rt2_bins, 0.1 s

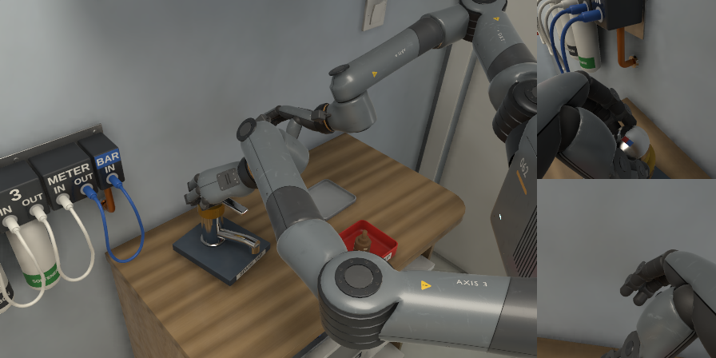R 572 -319 188, 58 21 -79, 61 -75 25, 67, tips 17 5 123, 27 88 125, 6 88 125, -16 88 121. L 666 -154 162, 31 -49 -81, -85 -53 0, 38, tips 17 -17 124, 26 -71 125, 6 -72 125, -13 -41 67. Base. Camera 435 595 796, 11 -78 -61, -99 -16 2

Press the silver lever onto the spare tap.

0 128 128 128 128 128 128 79 128 128 128 128 128 128 128 128 128 128 128 128 128 128 128 128 128 128 204 130 115 122 128 135 126 128 135 126 128 128 127 128 128 128
